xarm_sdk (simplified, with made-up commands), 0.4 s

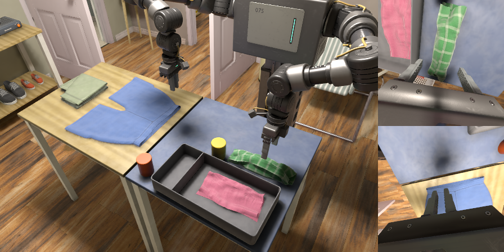R 418 -300 212, 0 0 -100, 100 1 0, 16. L 463 161 116, 15 0 -99, -99 2 -15, 88. Camera 1206 373 913, -59 -46 -67, -56 82 -7
right.set_servo_cartesian([417.8, -299.8, 211.7, 179.8, -0.1, 90.6])
right.set_gripper_position(122)
left.set_servo_cartesian([463.1, 160.8, 116.2, -171.6, 0.1, -91.0])
left.set_gripper_position(678)

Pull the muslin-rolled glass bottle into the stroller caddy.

right.set_servo_cartesian([418.5, -299.6, 211.5, 179.8, 0.0, 90.6])
left.set_servo_cartesian([466.8, 161.6, 98.0, -171.6, 0.0, -91.0])
